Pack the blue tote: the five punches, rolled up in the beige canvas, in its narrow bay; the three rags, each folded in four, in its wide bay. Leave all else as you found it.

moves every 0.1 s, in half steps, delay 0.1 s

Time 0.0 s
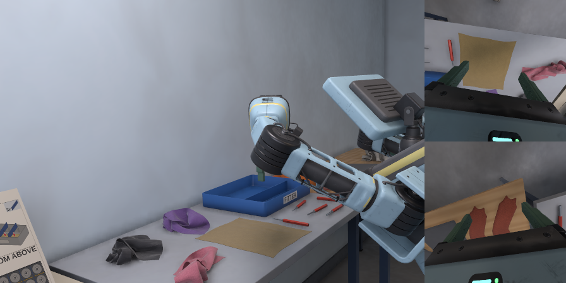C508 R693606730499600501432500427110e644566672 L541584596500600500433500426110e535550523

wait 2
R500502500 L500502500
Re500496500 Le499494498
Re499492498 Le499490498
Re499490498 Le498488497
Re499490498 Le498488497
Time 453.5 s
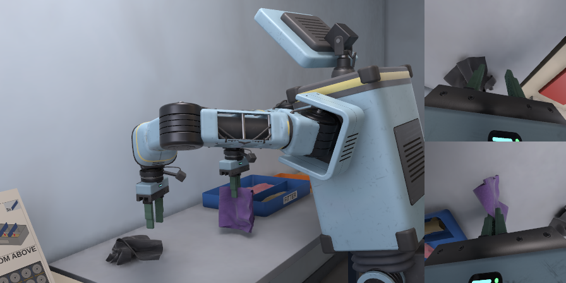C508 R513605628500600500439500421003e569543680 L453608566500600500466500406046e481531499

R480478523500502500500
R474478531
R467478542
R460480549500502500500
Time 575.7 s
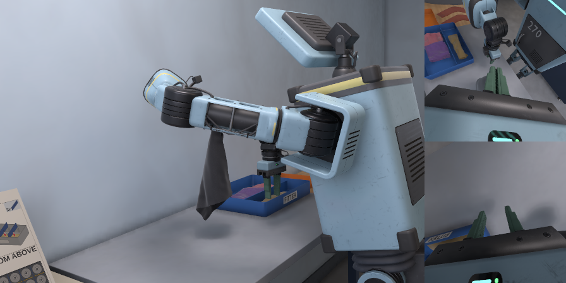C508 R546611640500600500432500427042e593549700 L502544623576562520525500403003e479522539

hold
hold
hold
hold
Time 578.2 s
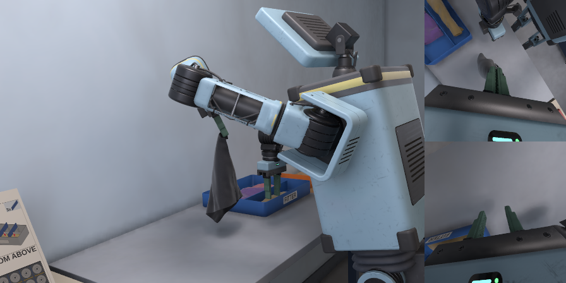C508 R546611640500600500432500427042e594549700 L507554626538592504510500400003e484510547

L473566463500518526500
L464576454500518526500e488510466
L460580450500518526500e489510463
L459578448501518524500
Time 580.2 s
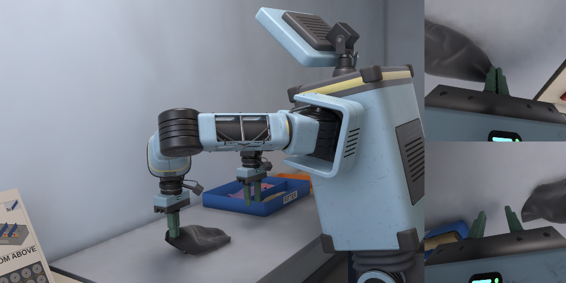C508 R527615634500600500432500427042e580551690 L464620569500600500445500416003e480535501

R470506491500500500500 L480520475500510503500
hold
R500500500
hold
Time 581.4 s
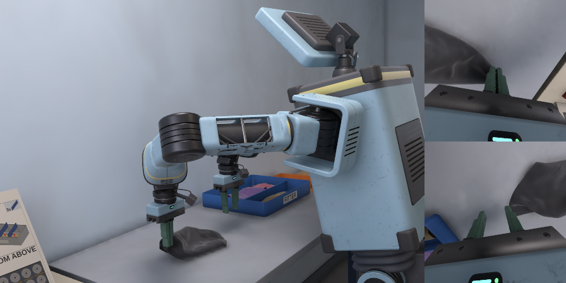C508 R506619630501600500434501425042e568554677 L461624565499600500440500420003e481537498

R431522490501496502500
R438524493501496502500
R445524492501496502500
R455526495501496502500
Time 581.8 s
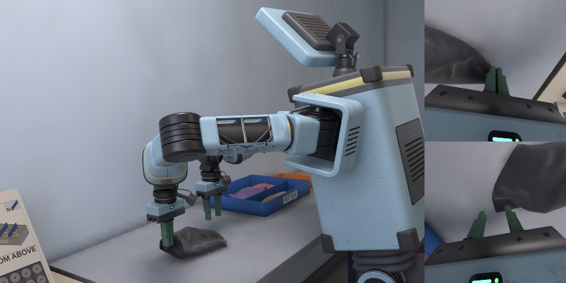C508 R492624629501600500436500424042e561556663 L461623565499600500440500420003e481537498

R465526494501496502500
R476524496500496503500
R485526497
R493528501500498500500
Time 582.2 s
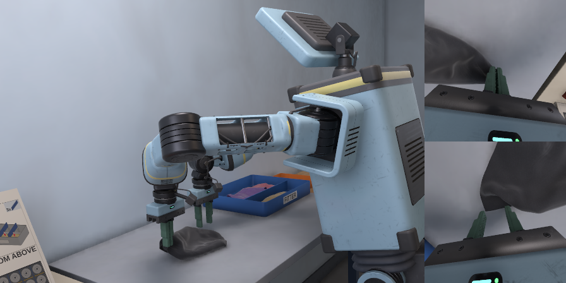C508 R485629627500600500438500422042e557559652 L461623565499600500440500420003e481537498

R497528500
R500532500
R500530500
R500518500
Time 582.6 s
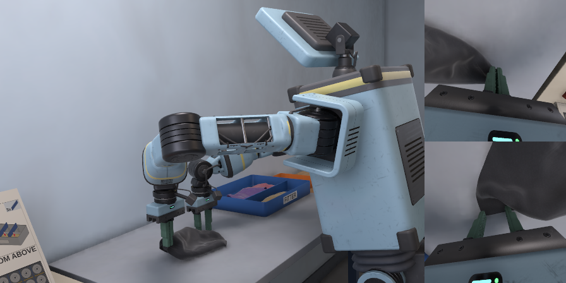C508 R485636627500600500438500421042e557563647 L461623565499600500440500420003e481537498

hold
hold
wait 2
R498502501
R500504500
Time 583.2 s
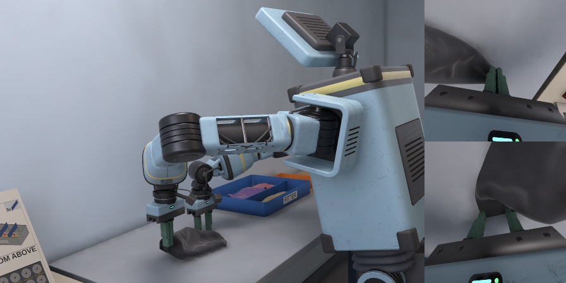C508 R485638627500600500438500421042e557564646 L461623565499600500440500420003e481537498

R500504500
hold
R500506500
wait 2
R500506500500500500490
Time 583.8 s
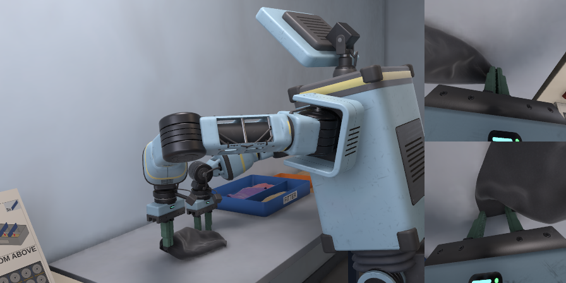C508 R484638627500600500438500421042e557564646 L461623565499600500440500420003e481537498

hold
hold
R501504502
R501504502500500500490
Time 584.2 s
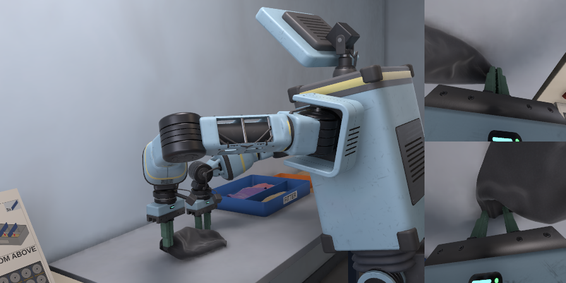C508 R484638627500600500438500421032e557564646 L461624565499600500440500420003e481537498

hold
R500506500500500500497
hold
R500504500500500500492
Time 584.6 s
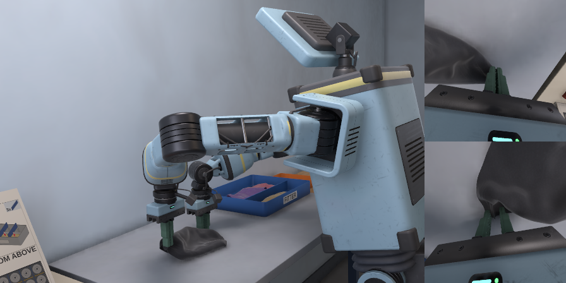C508 R484638627500600500438500421019e557564646 L461623565499600500440500420003e481537498

R500506500
R500506500502500499497
hold
R502506499500500500495
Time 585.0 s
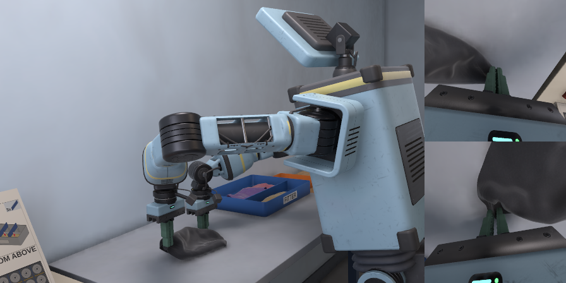C508 R484638627500600500438500421008e557564646 L461623565499600500440500420003e481537498

hold
hold
hold
hold
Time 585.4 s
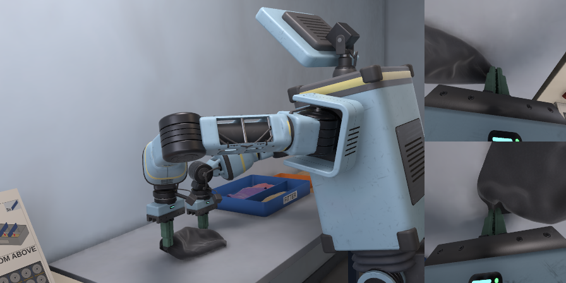C508 R484638627500600500438500421002e557564646 L461623565499600500440500420003e481537498

hold
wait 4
R504480502 L503482500500504500500
R509454505500502500500 L506466501
R512438509500504500500 L511456501499504498500
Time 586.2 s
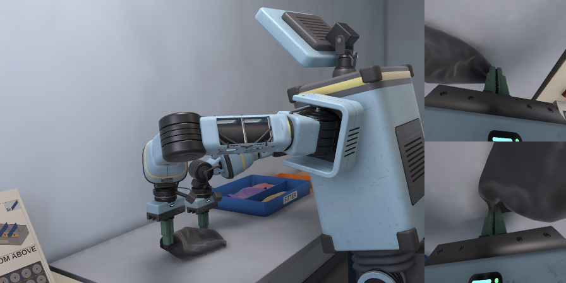C508 R485635628500600500438500421002e557563648 L461621565499600500439500421003e481537498

R516438508499504498500 L520458502499506498500e505480491
R520436510 L521456504500506500500e505480491
R523434510499502498500 L524454504499506498500e505482491
R527432512499506498500 L529452505499508498500e505484491
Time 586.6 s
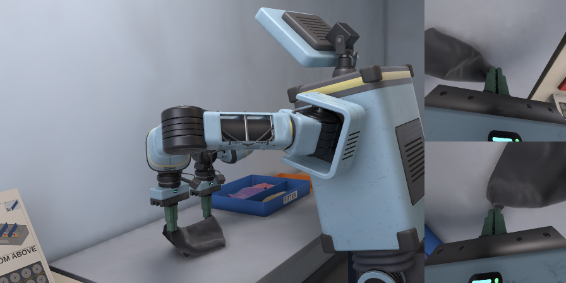C508 R489621630500600500436500423002e558556658 L465611566500600500436500423003e483533495

R531422514500510500500 L535444508500510500500e507480489
R538418516500510500500 L546440510500510500500
R544414517500510500500 L554436513499510498500
R549420520500510497500 L560440514499510498500
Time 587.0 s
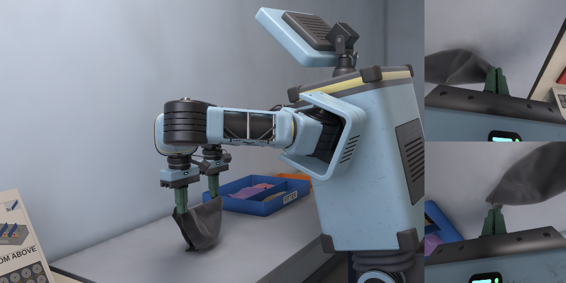C508 R496603632499600500432499427002e562547669 L474599568500600500431500428003e484529493

R552424520500510497500 L564442516500510500500
R553440519499510498500 L564454516502510499500
R553454519499510498500 L565466515500510497500
R552470518499508498500 L562476514499508498500e498472520
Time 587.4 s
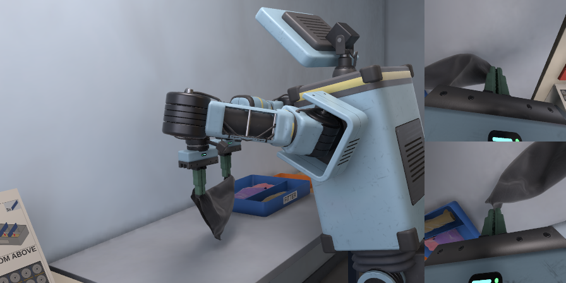C508 R508588637500600500426499433002e569539680 L488587571500600500426500433003e484524494

R552482518502506499500 L561484513500506500500
R552488518502506499500 L562488514500506500500
R554490516500508500500 L564490513499508498500
R556492517499508498500 L566492512499508498500
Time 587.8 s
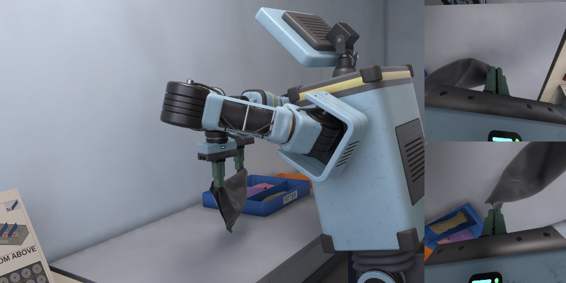C508 R519584640500600500423500436002e577536688 L501583574500600500422500437003e484519499

R556492517499506498500 L567492514502506499500
R558494515500506500500 L570494514502506499500
R555498515500506500500 L566498512499506498500e496472547
R536500510 L541500506499504498500
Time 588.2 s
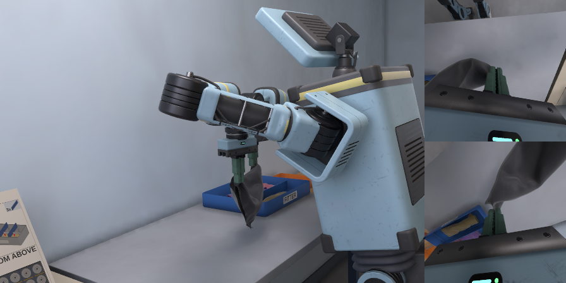C508 R532583644499600500420499440002e586536696 L516582577500600500420500441003e482515508

L514500504
hold
hold
hold
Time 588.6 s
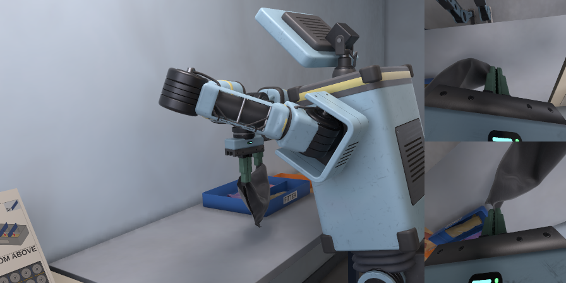C508 R535583644500600500419500441002e590536698 L519582578501600500419500442003e482513512

R501500502500502500500
hold
L499500498
hold
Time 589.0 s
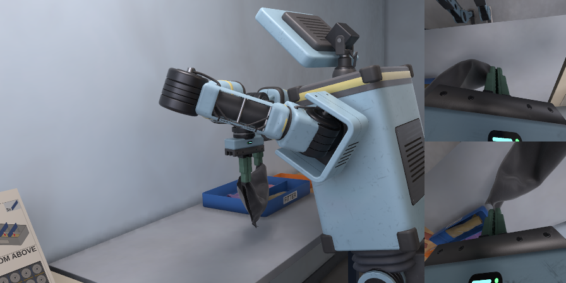C508 R535583645500600500419500442002e590536698 L519582578501600500419500442003e482513512

hold
hold
hold
hold
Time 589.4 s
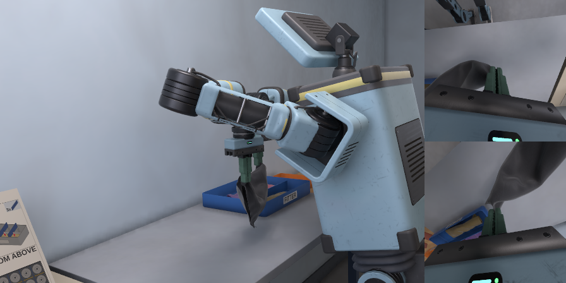C508 R535583645500600500419500442002e589536698 L519582577501600500419500442003e482513512

hold
hold
hold
hold
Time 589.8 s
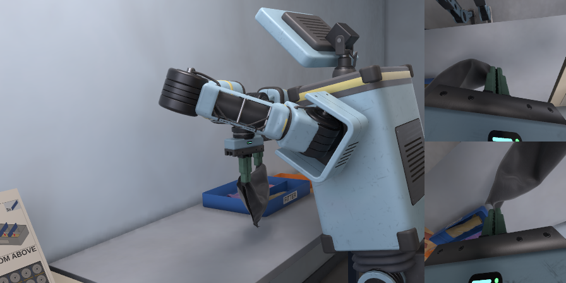C508 R535583645500600500419500442002e589536698 L519582577501600500419500442003e482513512

hold
hold
hold
hold
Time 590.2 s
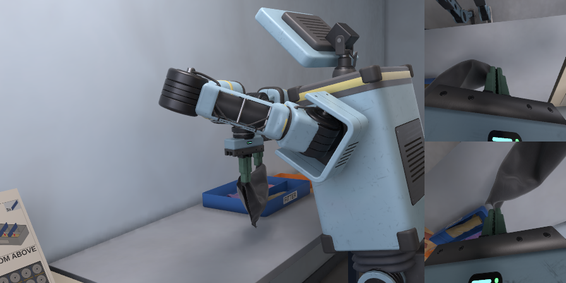C508 R535583645500600500419500442002e589536698 L519582577501600500419500442003e482513512

hold
hold
hold
hold
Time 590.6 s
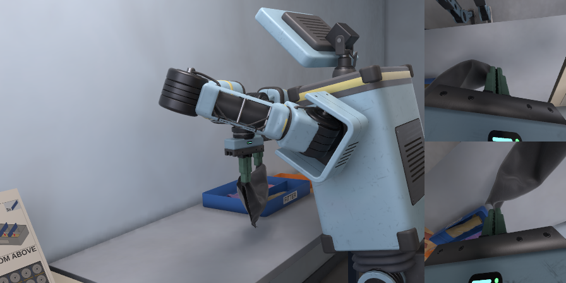C508 R535583645500600500419500442002e589536698 L519582577501600500419500442003e482513512

hold
R504498505500502500500 L502500496501504502500
R509498511500504500500 L504498492
R507496512500504500500 L503498490500504500500
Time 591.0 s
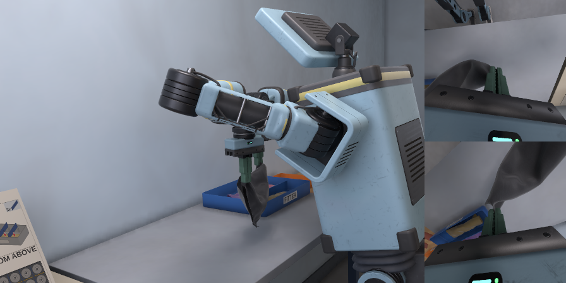C508 R535582645500600500418500442002e590536698 L520582577500600500418500443003e482513512

R503498510500506500500 L498500491500504500500
R499500508502506499500 L494500492500506500500
R495502507502504499500 L491502495
R487512506500502500500 L488512497500502500500
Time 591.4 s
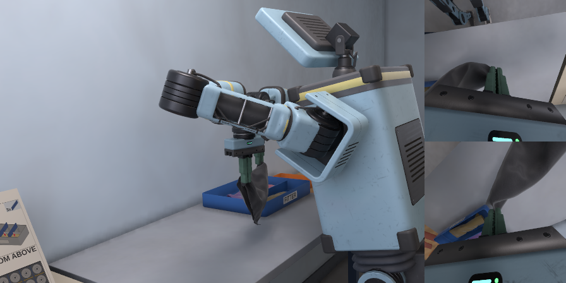C508 R536582647500600500416500446002e592536699 L519582575500600500416500445003e483514509

R481526505 L482526499
R474540505 L474540505
R467546506 L468546508
R462546507 L463544508e494520499
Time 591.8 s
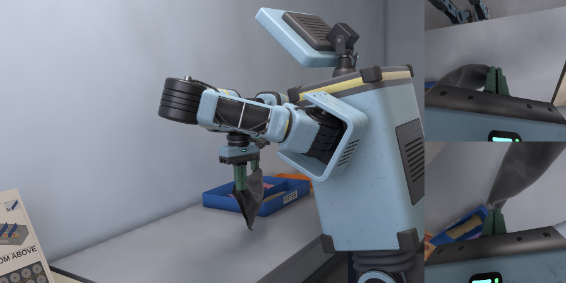C508 R531589649501600500416500446002e590539698 L514588576500600500416500446003e481518508

R461542508 L459542509
R457540511 L457542511
R453542509 L455542510
R452542510 L452542510
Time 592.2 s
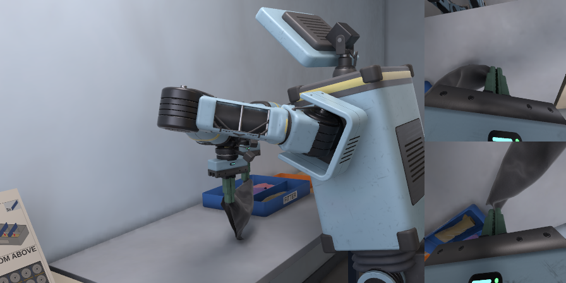C508 R522598651501600500416500446002e585544695 L505598577500600500416500446003e480523508

R453542509 L452542510501502502500
R456542509 L455542510
R459542509 L459540509
R459542509 L459540509e496512511
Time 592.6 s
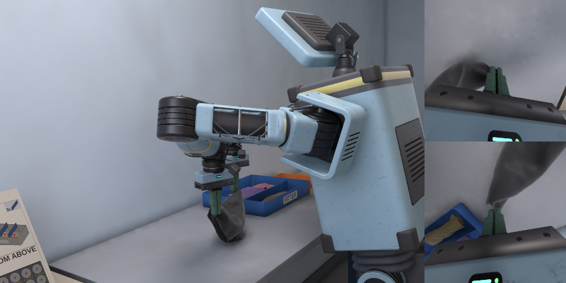C508 R512607653501600500416500446002e580548690 L495607580500600500416500446003e479528508

R458542508 L459542509
R458540508 L459542509
R461542508 L461542508
R463540508 L463538508
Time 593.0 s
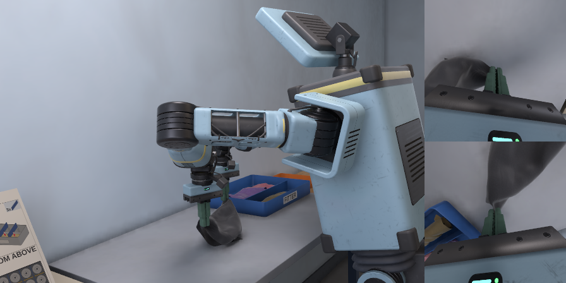C508 R503616655501600500416500446002e574553684 L486616582500600500416500446003e478532511

R465540507 L465540510
R465540507 L463540508
R467536506 L468536508
R480522503 L481522505
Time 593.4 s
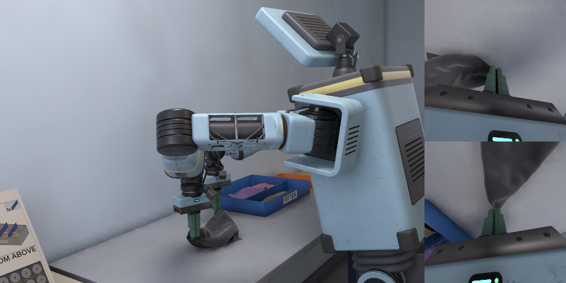C508 R495625657501600500416500446002e569557677 L478625583500600500416500446003e477536514

hold
hold
hold
hold
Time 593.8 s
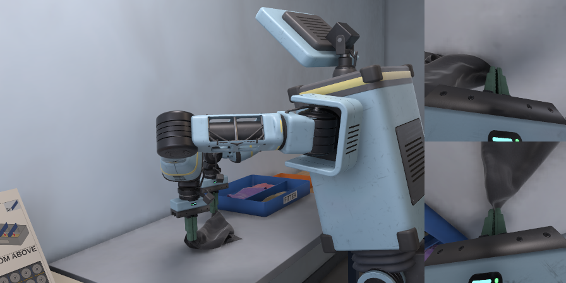C508 R494627657500600500416500446002e567559674 L477627584500600500416500446003e477538515

L499500498
hold
R500502500
R498518497
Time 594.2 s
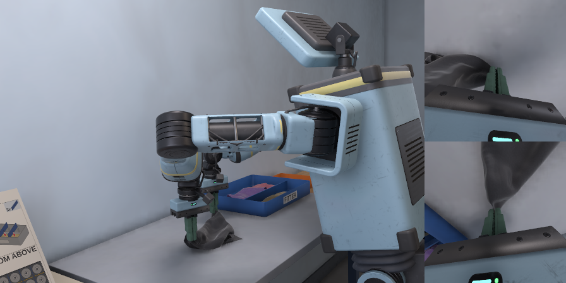C508 R494627657500600500416500446002e567559674 L477627584500600500416500446003e477538515

R495536494
R498540494
R499534496
R500524497
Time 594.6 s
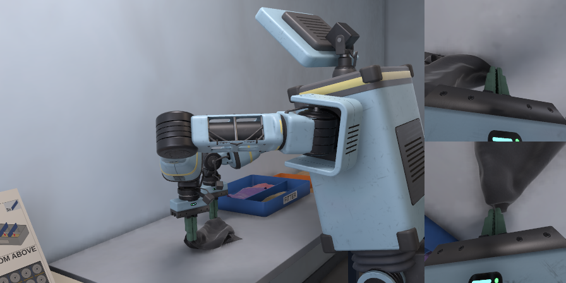C508 R493634656500600500416500446002e566562671 L477627584500600500416500446003e477538515

R502516496498500501511
R506512501
R508506507500500500516
R510498510
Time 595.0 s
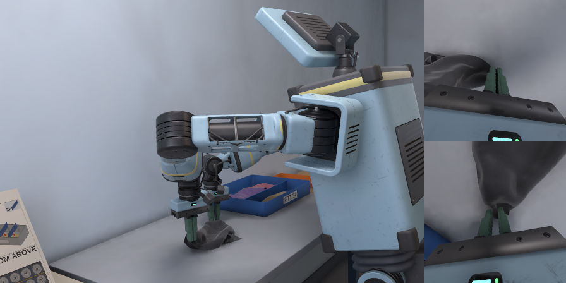C508 R494637656500600499416500446020e567564671 L477627584500600500416500446003e477538515

R515500509500500500513
R515500509
R511498507
R507486505
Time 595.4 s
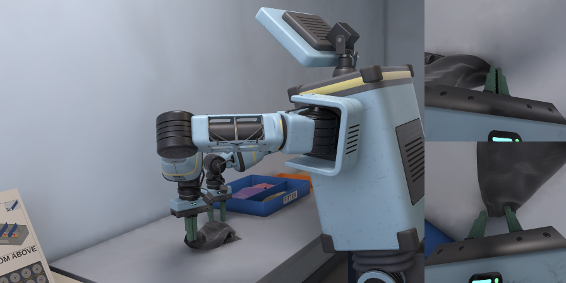C508 R497637658500600500416500446040e569564674 L477627584500600500416500446003e477538515

R506474501
R504458499
R504450499
R504452499
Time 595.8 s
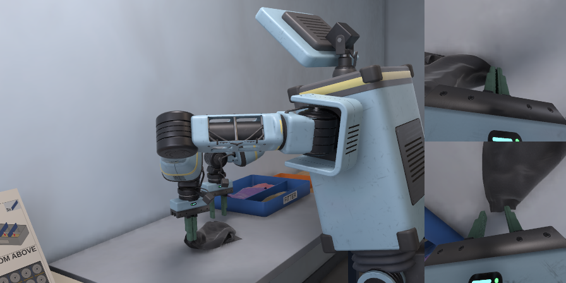C508 R498630658500600500416500446040e570561677 L477627584500600500416500446003e477538515

R505462496500500500497
R509476483
R514484466
R521490445500502500500
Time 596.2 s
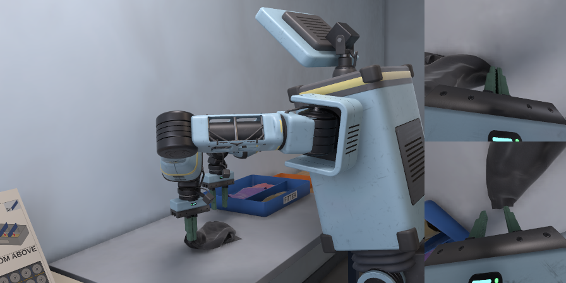C508 R499623655500600500416499446037e571557680 L477627584500600500416500446003e477538515

R527492428500502500497
R532494414
R531496410
R529498411499502498500
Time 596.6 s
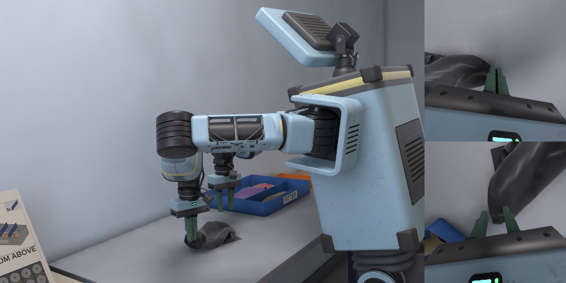C508 R505621639499600500415499447034e571556679 L477627584500600500416500446003e477538515

R528500416
R526506426500502500500
R520516435500502500497
R519526440500502500497
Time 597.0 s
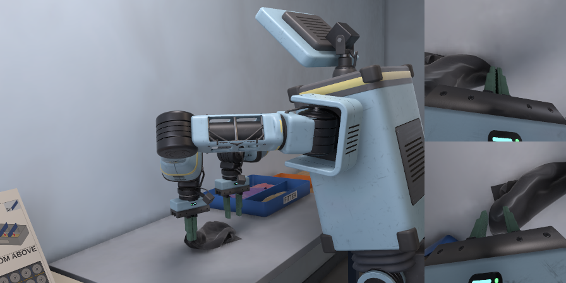C508 R511622622500600500415500448033e567558674 L477627584500600500416500446003e477538515

R515532445
R510522467
hold
R500500500
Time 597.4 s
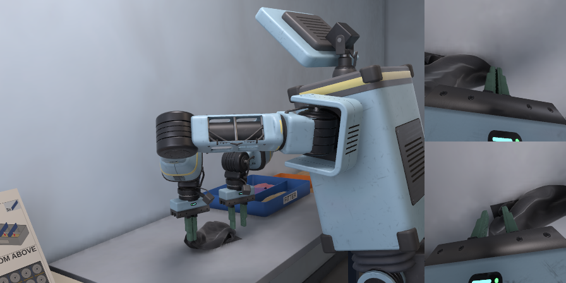C508 R514627612500600500414500449031e565561668 L477627584500600500416500446003e477538515

hold
R500500500500500500493
R501506504
R502512506499498498485
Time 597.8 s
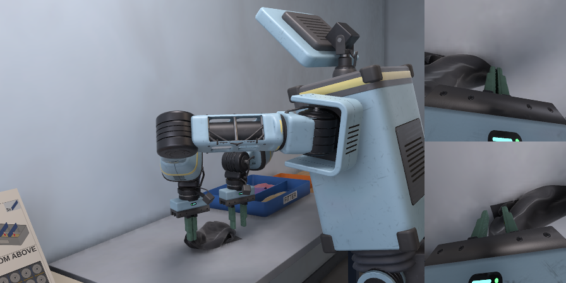C508 R514627612500600500414500448024e565561668 L477627584500600500416500446003e477538515

R503518508
R503518508500500500493
R502518506500500500500
R501518502
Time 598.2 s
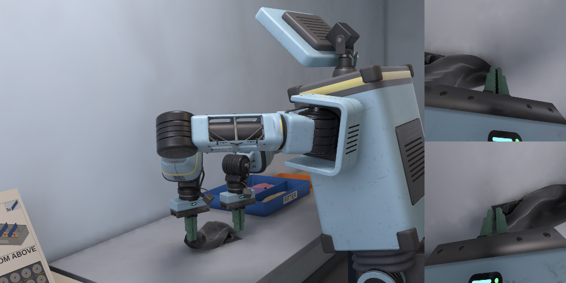C508 R514631614500600500415500448006e566563669 L477627584500600500416500446003e477538515

R500520500
R500520500
R500520500
R500520500500498500504
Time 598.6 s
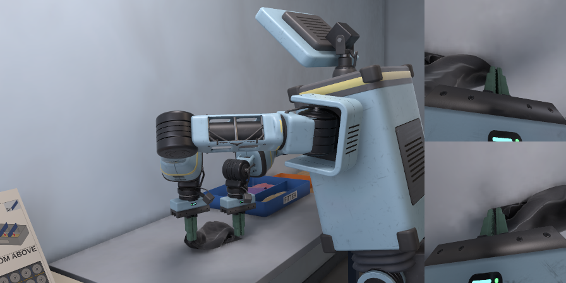C508 R514635614500600500415500448006e566565669 L477627584500600500416500446003e477538515

R500514500500498500504
R500504500500500500497
hold
hold
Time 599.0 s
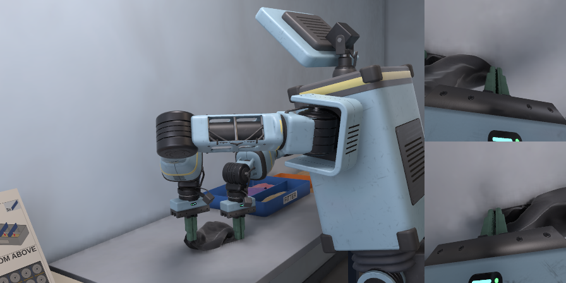C508 R514637614501600500415500447005e566567668 L477627584500600500416500446003e477538515

R500500500
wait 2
R500502500
R500508500
R500512500
R500514500500500500497
hold
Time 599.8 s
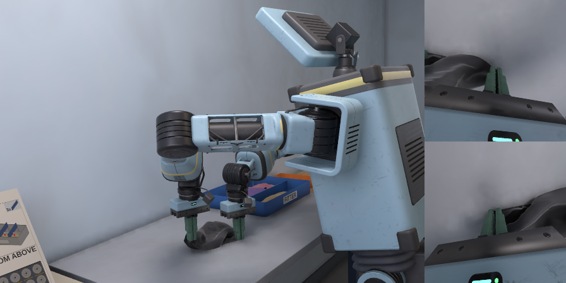C508 R514638614500600500415500447005e566567668 L477627584500600500416500446003e477537515

R503514500500500500505
hold
R503512500
hold
